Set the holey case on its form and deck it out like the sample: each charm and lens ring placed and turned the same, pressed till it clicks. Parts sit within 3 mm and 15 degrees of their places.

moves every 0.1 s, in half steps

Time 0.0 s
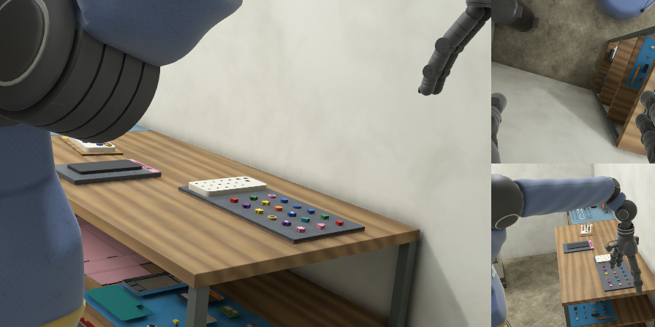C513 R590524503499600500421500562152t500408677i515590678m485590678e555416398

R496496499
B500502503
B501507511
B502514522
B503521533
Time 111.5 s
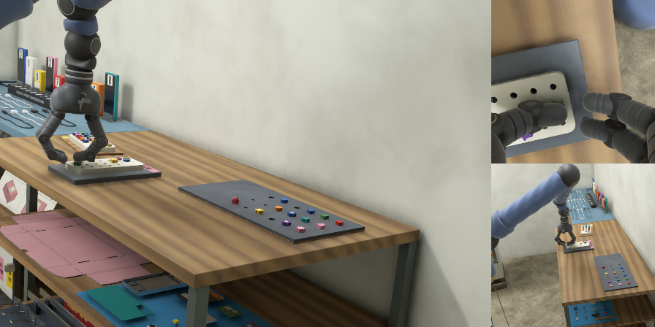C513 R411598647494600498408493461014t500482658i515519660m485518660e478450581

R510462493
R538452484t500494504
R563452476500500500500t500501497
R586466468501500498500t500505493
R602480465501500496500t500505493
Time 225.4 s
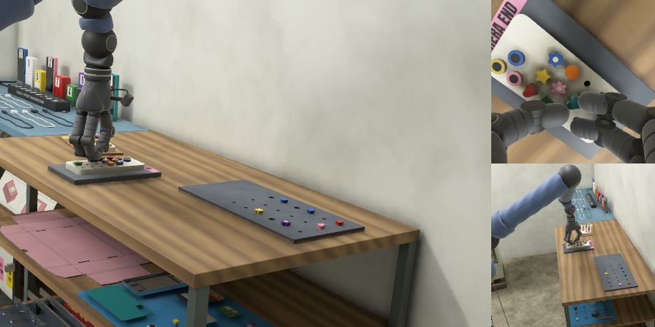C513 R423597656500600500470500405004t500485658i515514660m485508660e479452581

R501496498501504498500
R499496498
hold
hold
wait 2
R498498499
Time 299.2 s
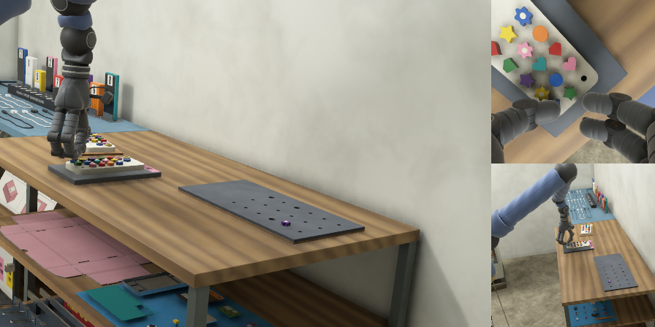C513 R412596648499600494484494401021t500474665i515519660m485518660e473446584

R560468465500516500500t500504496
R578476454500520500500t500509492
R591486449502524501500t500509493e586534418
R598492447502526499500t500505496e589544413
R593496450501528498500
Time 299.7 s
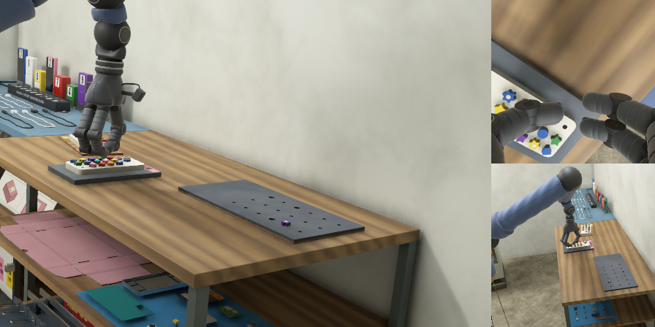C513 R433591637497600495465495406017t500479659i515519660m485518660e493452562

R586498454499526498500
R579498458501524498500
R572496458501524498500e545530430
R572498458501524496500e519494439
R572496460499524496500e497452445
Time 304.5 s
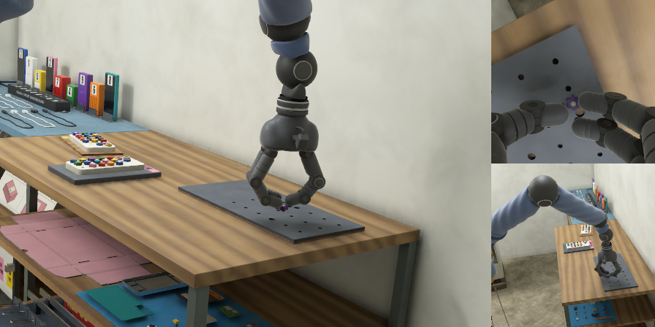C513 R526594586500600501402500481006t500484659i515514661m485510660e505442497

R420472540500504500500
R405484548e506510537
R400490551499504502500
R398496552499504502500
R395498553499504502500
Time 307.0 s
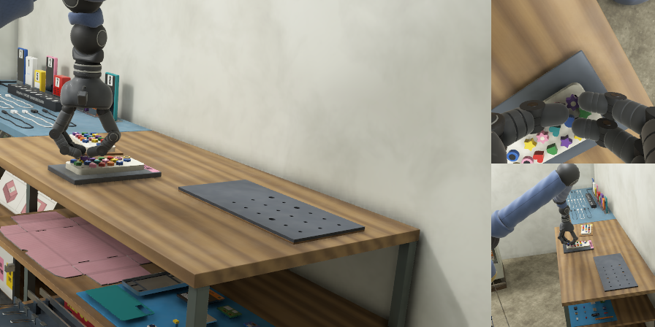C513 R419595645500600500400500497006t500484659i515514661m485510660e480448577

R498512499
R498506499
R499502498
hold
hold
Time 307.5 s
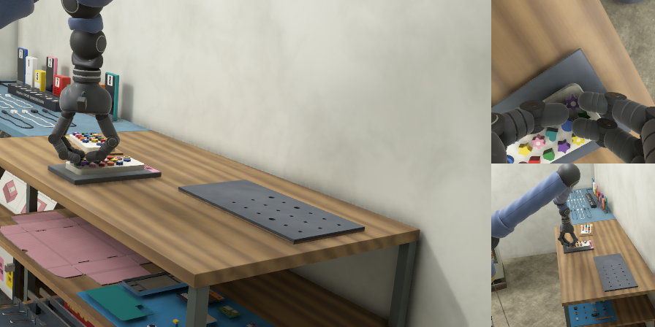C513 R419597646500600500400500497006t500484659i515514661m485510660e480449578

hold
hold
hold
hold
R499498498
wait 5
R498500499
R498502499
R499502498
R499502498
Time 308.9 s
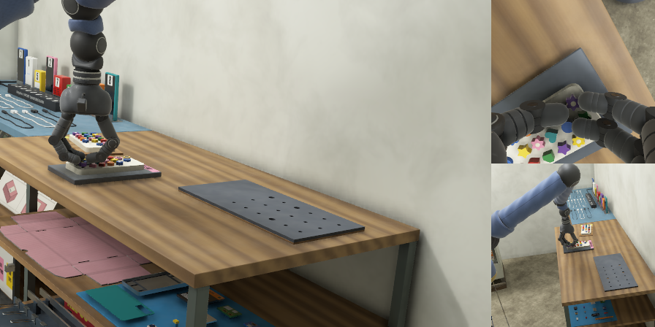C513 R419598646500600500400500497006t500484659i515514661m485510660e480449578

hold
hold
Rt500501500i500497498
Ri500499499
Rt500499500i500501500m500501500
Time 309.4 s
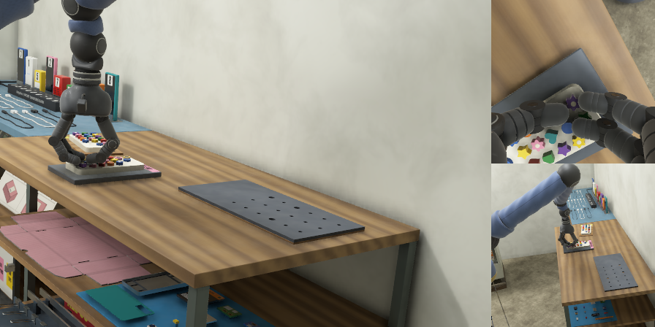C513 R419598646500600500400500497006t500484659i515515661m485510660e480449578

Rt500498500i500502500m500503500
Rt500496500i500504500m500504500
Rt500495500i500505500m500505500
Rt500495500
Rt500496500
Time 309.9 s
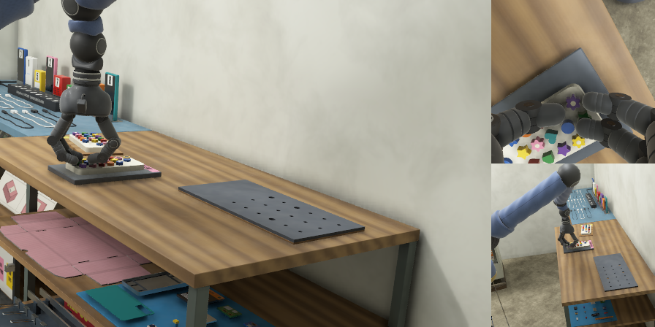C513 R419598646500600500400500497015t500479658i515519661m485515659e480449578

R499496498
R499490498t500498501
R497484497t500500501m500502500
R488486492501500504500t500502500i500499499m500503500
R480490488499500510500t500503500
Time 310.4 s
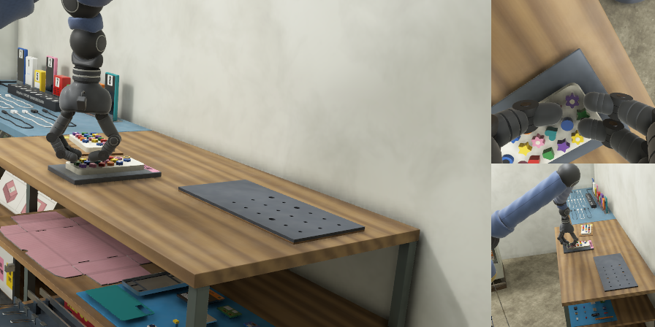C513 R418597645499600501400499497018t500478659i515520661m485517660e481449577

R479496488499500512500
R482500491500500508500
R487508494501500504500
R493512496i500499500
R497516497
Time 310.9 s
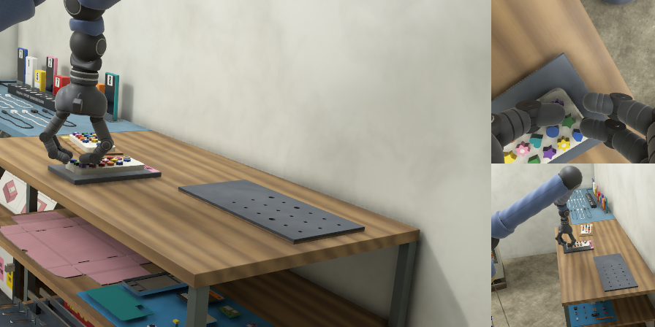C513 R415598644493600500400493497016t500480658i515519660m485518660e484452576

R499520498
R499524498
R497526497t500499504
R495524496
R495522496499500504500t500497507
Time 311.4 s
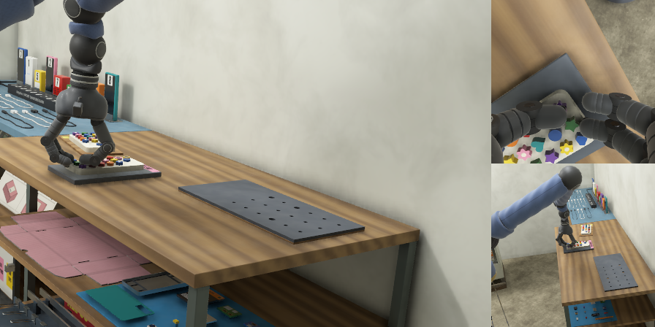C513 R415600644494600501400494497014t500482653i515519660m485518660e483452577

Rt500497508
Rt500496509
Rt500496510
R492516498t500495511
R492508498
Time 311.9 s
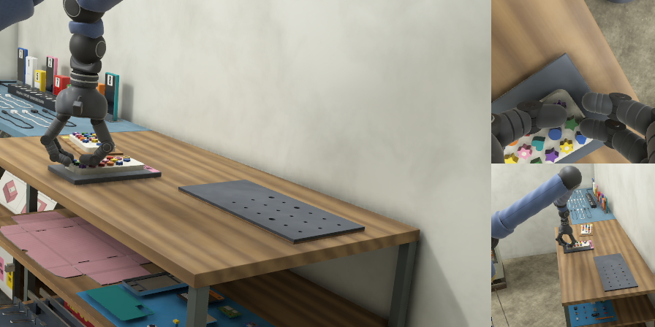C513 R415599644494600501400494497014t500482656i515519660m485518660e483452577

R493494496t500494511
R495480496499500502500t500494509
R497462497499500496500
R497446497500500492500
R495444495500500492500t500502496
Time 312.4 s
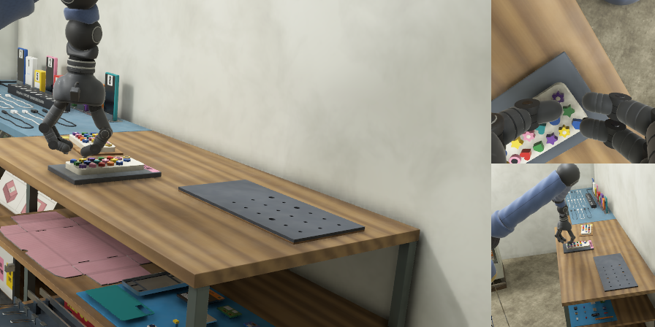C513 R414592644496600500400496497020t500476666i515519660m485518660e481447575

R497456495500500492500t500504494
R499476498t500503494
hold
hold
Rt500500499
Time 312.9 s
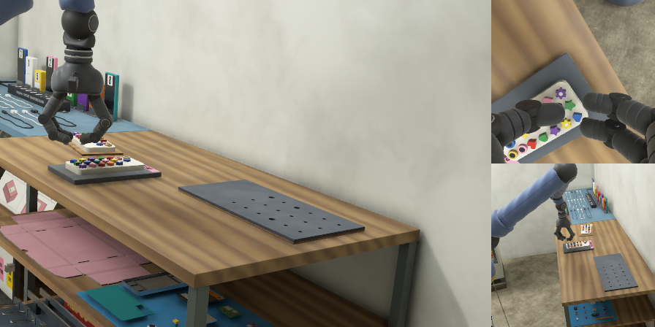C513 R415587644500600500400500497016t500480659i515519660m485518660e479443574

hold
R500498506500496500500
R503502518500490500500
R509508534500480500500
R512512545502470499500
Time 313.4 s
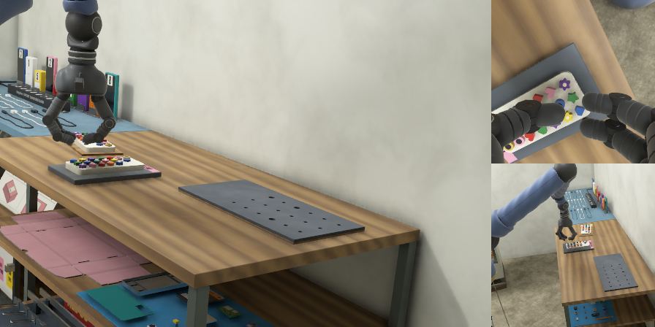C513 R416588649500600500401500487016t500480658i515519660m485518660e477443576

R514512554502464499500
R516512554502460501500
R516512552500460500500
R516514552501460498500
R512516551502464499500
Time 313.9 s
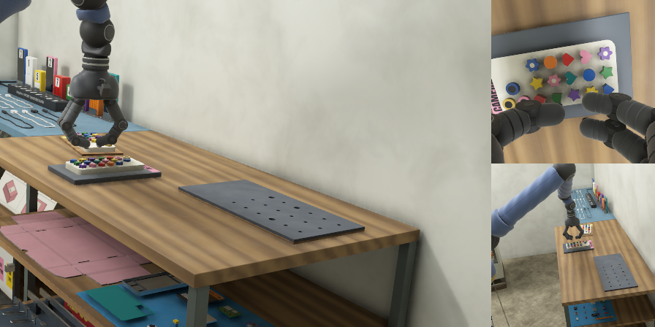C513 R421592663500600500411500454016t500480658i515519660m485518660e470443584

R512516545502468501500
R510516532502478501500
R505512518502486499500
R500510506
R498506499
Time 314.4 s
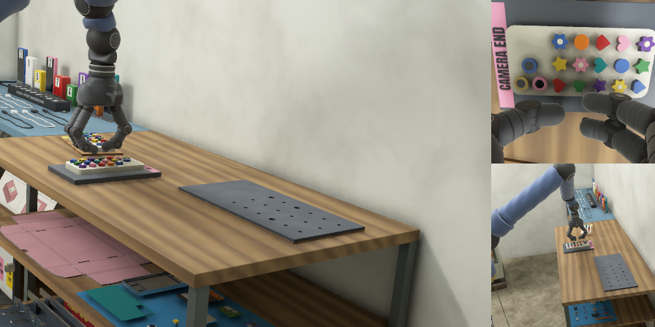C513 R423597670500600501420500441016t500480658i515519660m485518660e466445589

R499502498
hold
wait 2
R499500498
R496504499
R496506499
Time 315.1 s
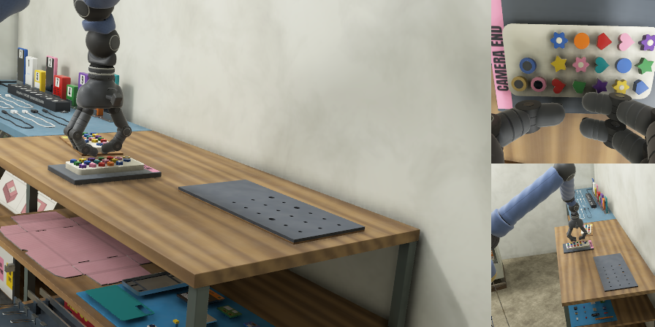C513 R422598670500600501419501441016t500480658i515519660m485518660e466446590

R499504498
R499502498
hold
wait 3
R501498496
hold
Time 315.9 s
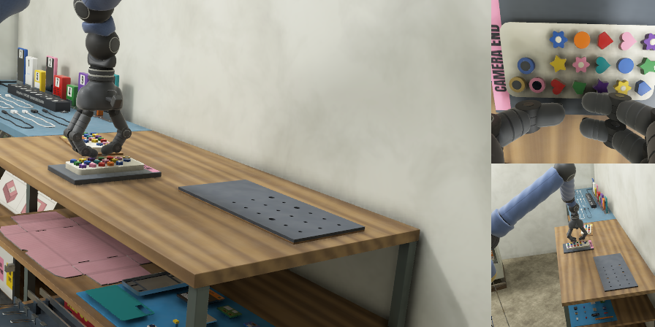C513 R423599670500600501419501441016t500480658i515518660m485518660e466446590

R502496499
hold
R500498500
R500498500
hold
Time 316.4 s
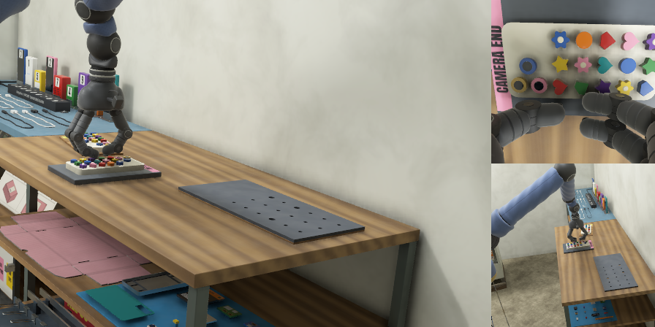C513 R423599671500600501419500441016t500480658i515519661m485518660e466446591

R502496501i500500499
hold
Ri500499499
R500496500i500498499
Ri500497499
hold
Ri500496498
hold
R501498498i500495498
R502498499
R504496499i500494498
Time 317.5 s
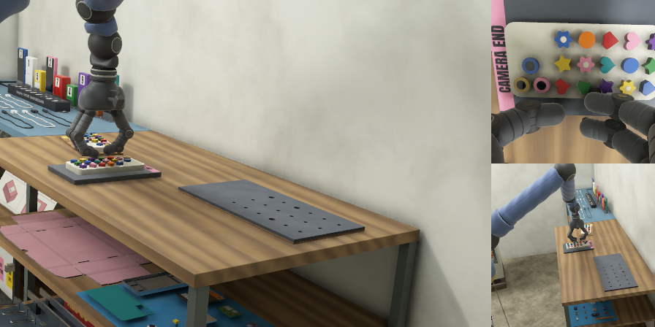C513 R424599671500600501419501441017t500480658i515521661m485518660e466446591

hold
R506498502i500493497
R508498502i500492496
Ri500491496
R506498500i500489495
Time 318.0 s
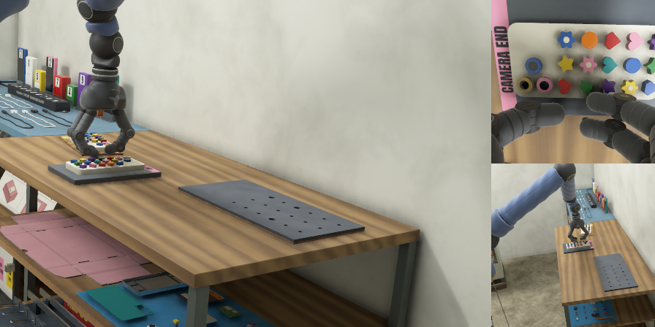C513 R424599671500600501419500441019t500480658i515523662m485518660e466447590

Ri500488495
Ri500487495
Ri500486494
Ri500485494
R506500500
R508500500i500484493
R510500501i500483492
R512500501i500482492
R513500499i500481491
R515502500i500480491
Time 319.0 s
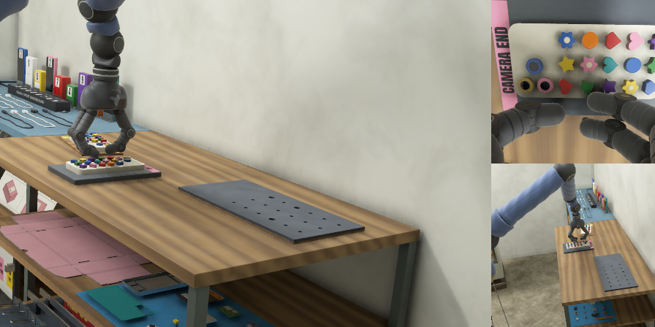C513 R425599671500600501419500442019t500480658i515524662m485518660e467447590

Ri500479490
Ri500478489
Ri500477488
Ri500476488
Ri500475487
R513502499i500474486
Ri500474486
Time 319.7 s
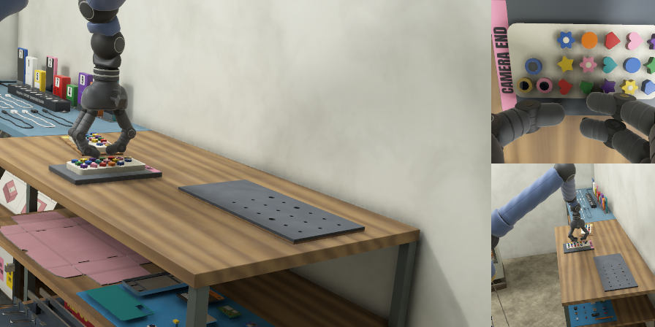C513 R425599671500600500419500442018t500480658i515523661m485518660e467447590

Ri500474486
hold
Ri500475486
hold
hold
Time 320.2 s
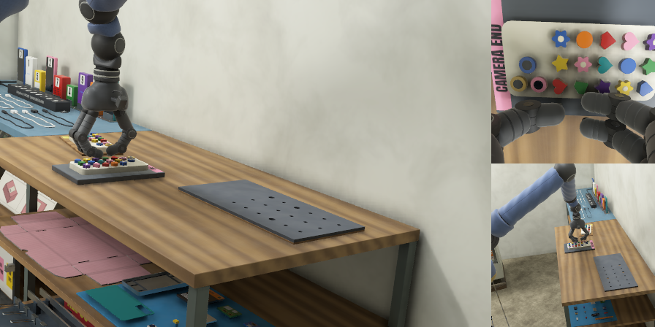C513 R425599671500600501419500442016t500480658i515517660m485518660e467447590

Ri500479486
hold
Ri500482486
Ri500483487
Ri500485488
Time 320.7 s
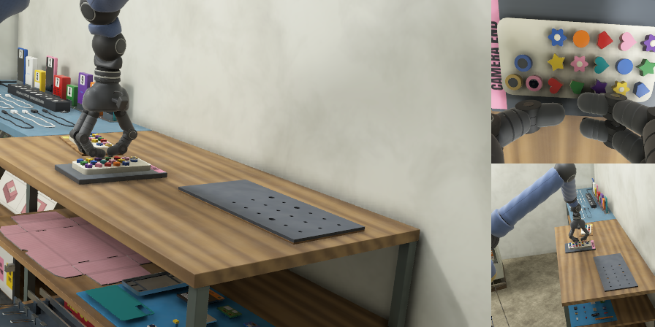C513 R426600671500600501419500442013t500480658i515513658m485518660e467447590

Ri500486489
Ri500487491
Ri500489492
Ri500490493
Ri500492494
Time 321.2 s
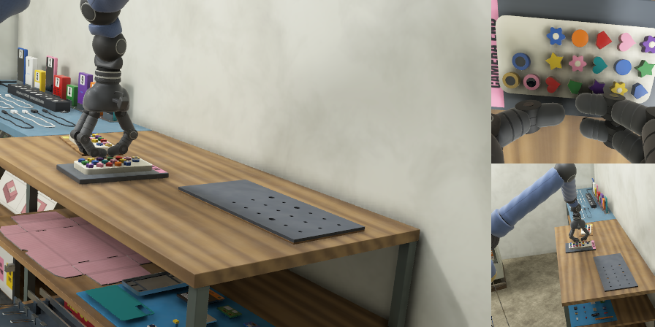C513 R426600671500600501419501441013t500480658i515511656m485518660e467447590

Ri500493495
Ri500495496
Ri500496497
Ri500498498
R500490500i500499499
R501484498i500499500
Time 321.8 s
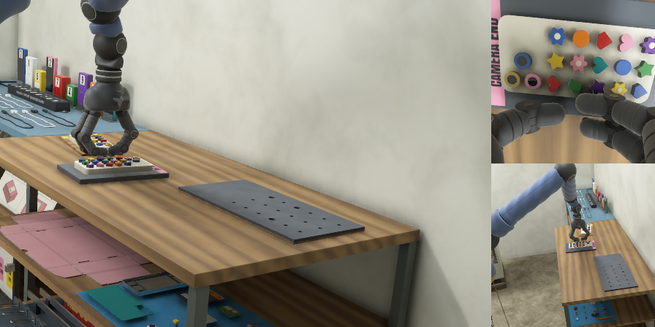C513 R427599672500600501419501441012t500480658i515511655m485518660e467447590

R499478498i500502502
R497476497i500506504
R496478499i500507503
R498486499i500505502
hold
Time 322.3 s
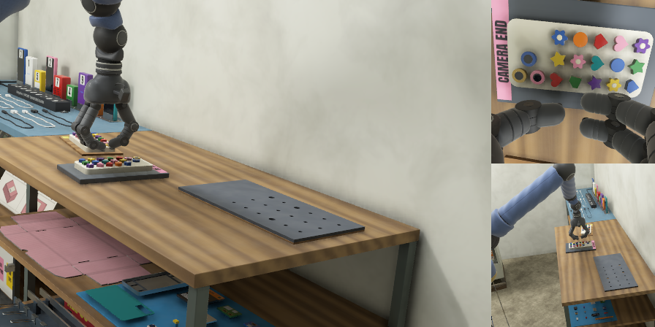C513 R426595672500600501419501441015t500480658i515517659m485518660e467445588

hold
hold
R500496494498486501500t500501500
R500496492498474501500t500502500i500499500m500499500
R501496490496466501500t500501500i500500501m500500501e507514504
R501496490496464501500t500501500i500499500m500499500e515524506
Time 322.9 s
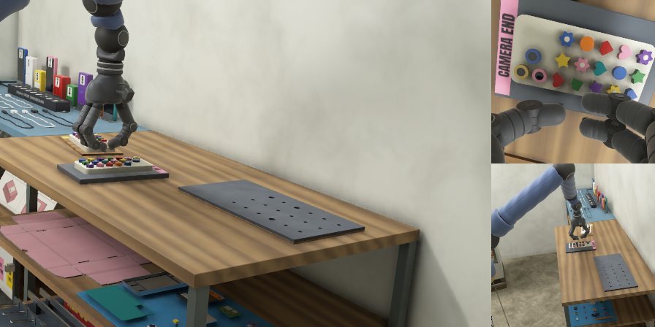C513 R427595671499600499430499429014t500481658i515518660m485518660e467445588

R502498492496462501500t500501500e506518508
R502496492496462501500
R498496491496462501500
R498496491496464499500i500499500m500499500e490506514
R500496492494464498500e500518515
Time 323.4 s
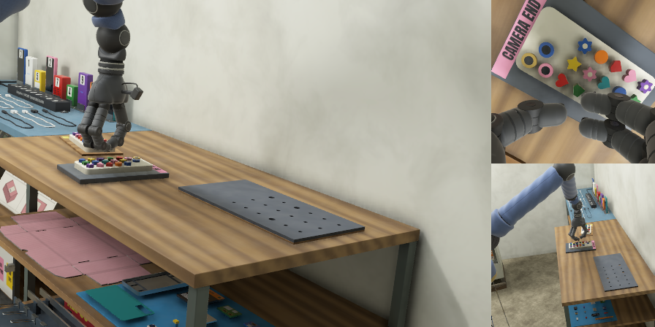C513 R427595669499600495455495411013t500482658i515517660m485517660e466445589

R502498492494464498500t500501500e498514514
R502498494496462499500t500502500i500498500m500498500e496512513
R498496493496462499500t500501500i500499500m500499500e498516514
R498496491495462496500
R500498492495464496500e481500515
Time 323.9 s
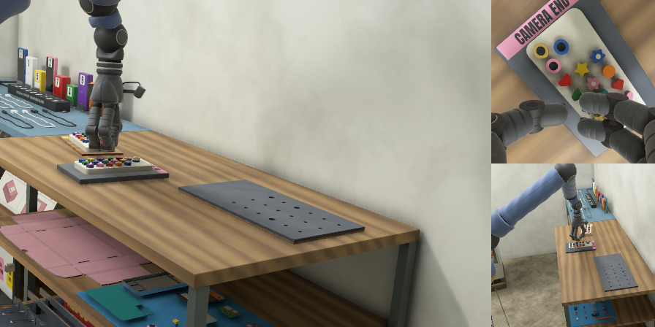C513 R428595668503599490490491401010t500483658i515515660m485516660e466447591

R498498491497464497500t500501500i500499500m500499500e488506513
R500498492497464497500e501516511
R500498492497462497500e494512513
R500500492495462496500e494514515
R498502491497464497500e498518514
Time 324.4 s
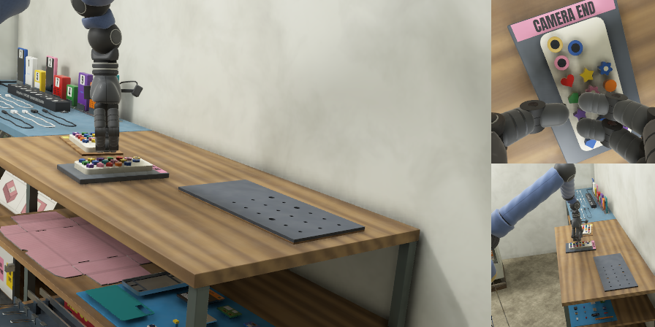C513 R428595666509599489523487404008t500484658i515515660m485515660e464448593

R500504494497468497500e496514513
R499504496499480498500
R499504498
hold
hold
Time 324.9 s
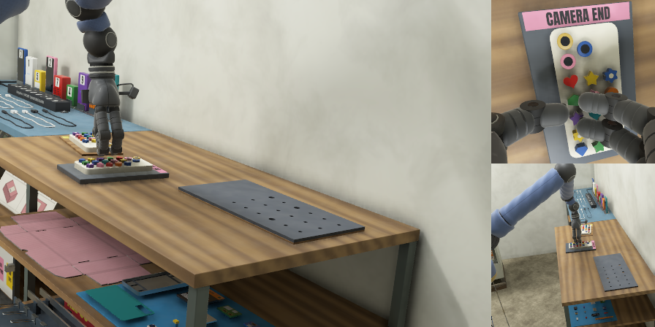C513 R429597665512599489538485409008t500484658i515515660m485515660e463449595

hold
R497498497
R497502497
hold
R499502498
hold
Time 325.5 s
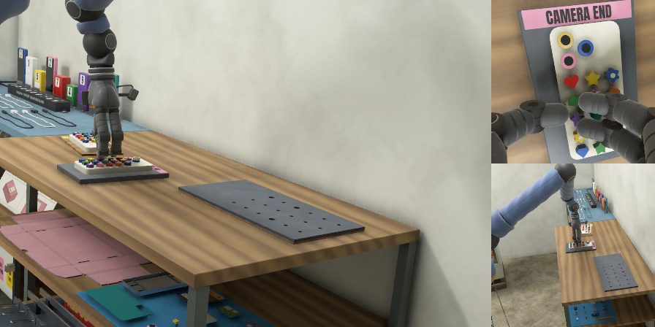C513 R428598665512599489538485409008t500484658i515515660m485515660e463449595

hold
hold
R499498498
R499500498
R499502498
R499504498
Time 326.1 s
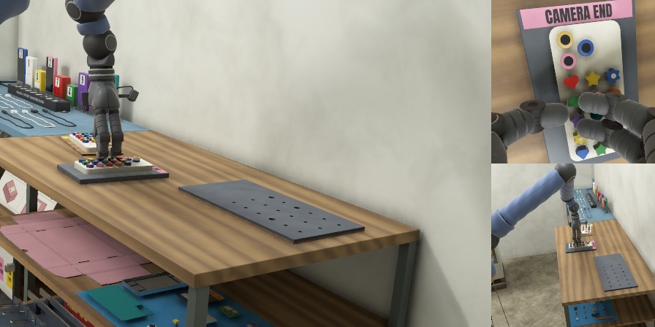C513 R428599665512599489538485409008t500484658i515515660m485515659e463450595

R499504498
R499506498
R499506498m500500502
R498506499m500500503
R498506499
hold
Rm500500504
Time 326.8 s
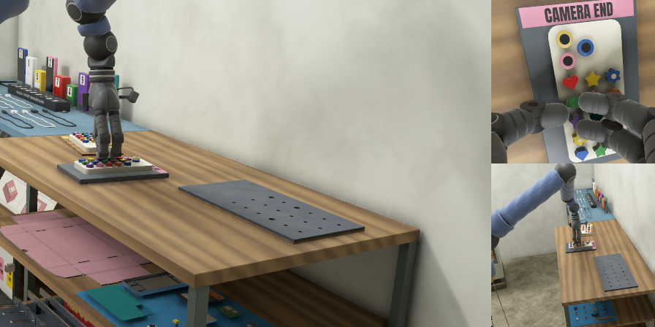C513 R428599665512599488538485409008t500484658i515515660m485514657e463450596

hold
Rt500504500i500496500m500499504
Rt500505500m500498503
Rt500499500i500496501
Rt500499499i500500499m500497502
Ri500500499
hold
Rt500505498i500496499m500499501
Rt500515492i500488494m500491497
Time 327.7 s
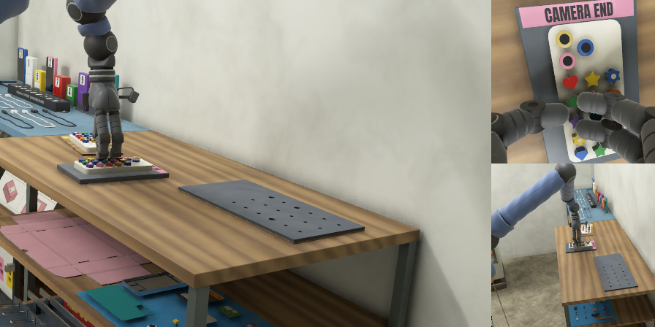C513 R428599665511599488538485409006t500485658i515513660m485514657e463450596

Rt500523484i500481488m500484492
Rt500525481i500477485m500483491
Rt500524482i500474485m500488494
Rt500524482i500472484m500493497
Ri500471484
Rt500524482m500493497
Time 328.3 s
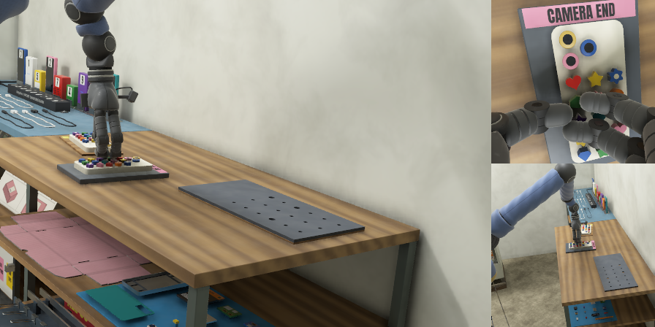C513 R428599666513599489538485409000t500488659i515516661m485500654e463450596

hold
Rt500525481i500470483m500492496
R501506496
R501506498
R499506498i500469482m500492495
R498506499
hold
R500506500
hold
R500506500
hold
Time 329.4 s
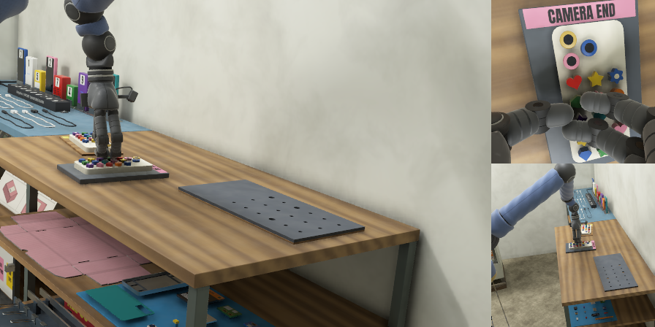C513 R428599666513599489537485409000t500489659i515517661m485500654e462450597

Rt500525481i500467481m500492494
Rm500493504
hold
Ri500467480m500494504
Rm500497506
Rm500498506
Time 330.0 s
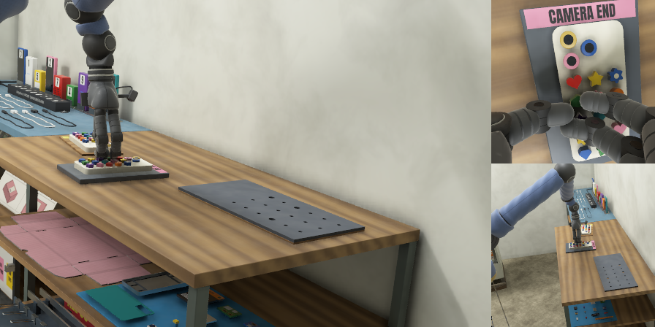C513 R428599666512599489537485409000t500489660i515516663m485497659e462450597

Rm500496505
Rm500493503
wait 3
R498510499
R498508499
hold
R500506500
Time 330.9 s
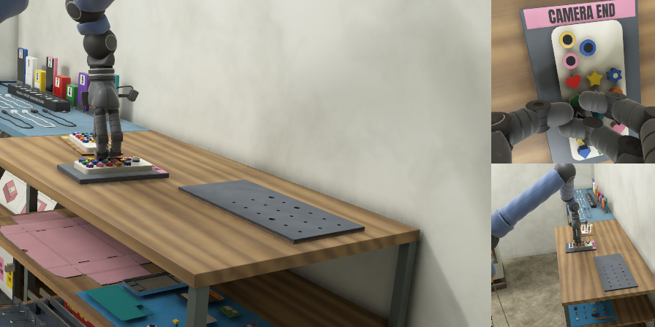C513 R428599666512599489538485409000t500489661i515515663m485495660e463450596

R500504500m500501507
Rm500502507
hold
R498504499m500501506
Rm500499506
Rm500498505
Rm500497505
Rm500496504
R500502500m500495504
hold
R498500499m500498505
Rm500499506
Rm500503508
R498500499m500505508
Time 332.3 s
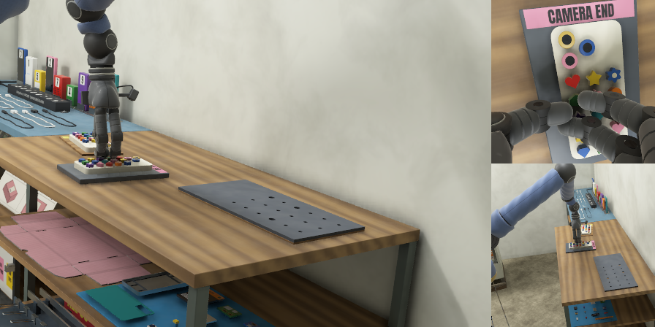C513 R428598666511599489537485408000t500488662i515514664m485494662e463450596

Rm500506509
Rm500507509
Rm500508509
Rm500511510
Rm500526513
Rm500526513
Rm500526513
R501500498m500527513
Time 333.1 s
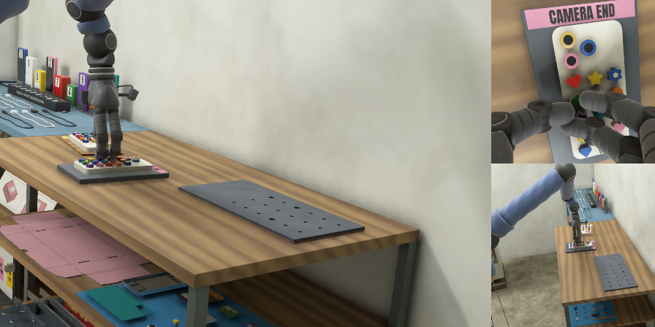C513 R428598666511599489537485408000t500490662i515516665m485498662e463450596

Rm500527512
hold
Rm500527512
Rm500527512
Rt500522479
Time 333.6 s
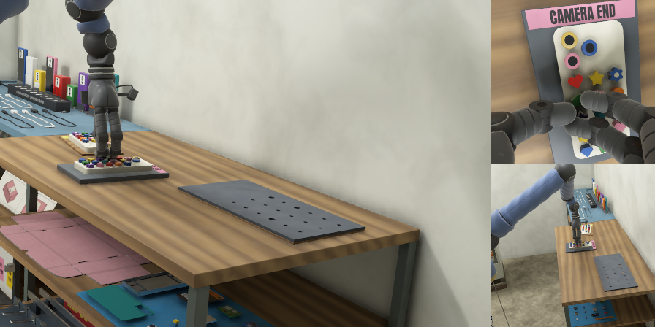C513 R428598667512599488537485408000t500492661i515517666m485503662e462450596

Rm500527511
Rt500516483m500519510
Rm500505507
R496502499501498498500m500499506
R497500495m500491504
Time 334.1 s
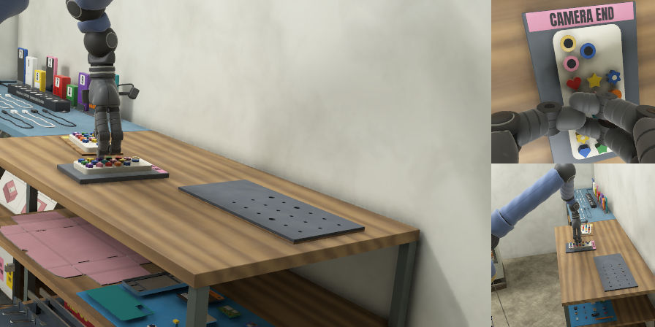C513 R428597666512599489538485409000t500501653i515505658m485512664e462449596

R499492496m500486502
R499482496m500486502
R499472498m500487502
R499464498m500504506
R499462496m500514508e504492493
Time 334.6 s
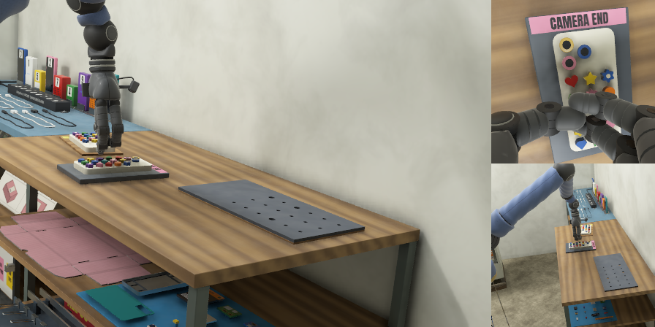C513 R428593666512599489538485409000t500501653i515504657m485502672e462446593

R499474496m500516506
R499488498
hold
hold
Rt500506492i500487490m500500496
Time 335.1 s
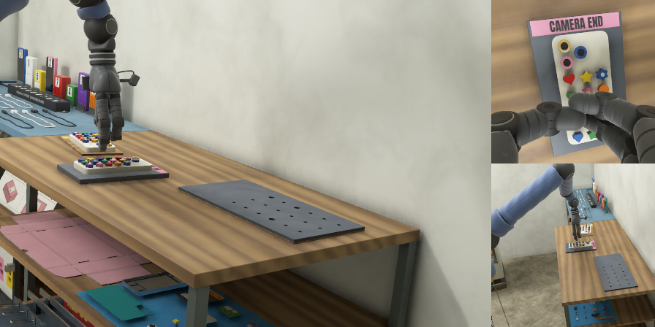C513 R428590666512599489538485409000t500501652i515504657m485518678e463445592

Rt500477507i500515503m500501482
Ri500516504
Rt500480506i500516504
Rt500492501
Rt500498500i500502500m500501500
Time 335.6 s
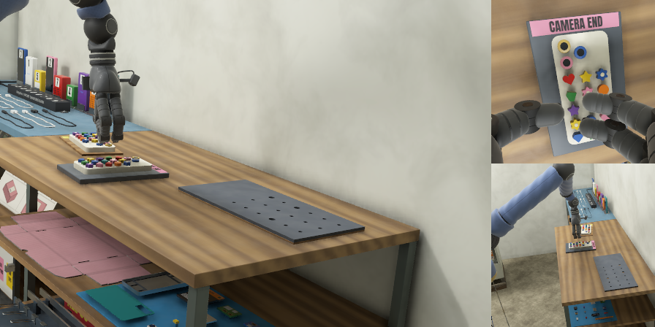C513 R428590666512599489538485409018t500478658i515520660m485518660e463445592

Rt500501500
hold
hold
R499498496501486502500
R500502494501472502500t500502499i500499499m500499499
R502502494503464503500t500503500i500497500m500497500
